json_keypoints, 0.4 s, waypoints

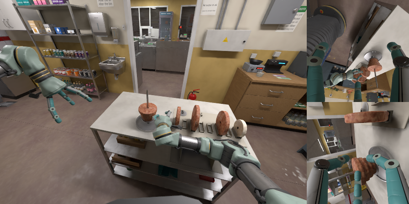R 631 -90 170, 92 -13 -37, -22 62 -75, 47, tips 0 -31 146, 27 16 146, -27 15 147. L 545 352 332, -1 -38 -93, 76 60 -25, 142, tips 0 82 147, 71 -41 147, -71 -41 147. Base. Camera 115 -2 649, 82 -4 -57, -5 -100 0
{"right": {"points": [521.1, -74.3, 214.2, 638.6, -110.5, 194.5, 624.2, -69.0, 144.6], "thumb": [0.0, -31.2, 146.2], "index": [27.3, 15.8, 146.4], "middle": [-26.9, 15.4, 146.7]}, "left": {"points": [546.0, 396.6, 443.3, 606.9, 399.8, 312.0, 483.0, 303.3, 352.2], "thumb": [0.0, 82.0, 146.6], "index": [71.1, -41.0, 146.5], "middle": [-71.1, -41.0, 146.5]}, "base": [0.0, 0.0, 0.000]}

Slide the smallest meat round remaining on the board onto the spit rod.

{"right": {"points": [531.8, -107.4, 242.4, 627.2, -169.1, 191.3, 628.6, -108.7, 164.0], "thumb": [0.0, -30.5, 145.9], "index": [27.2, 15.8, 146.5], "middle": [-26.6, 15.4, 146.7]}, "left": {"points": [546.0, 396.4, 443.4, 607.1, 399.6, 312.1, 483.1, 303.1, 352.3]}, "base": [0.0, -0.1, 0.000]}
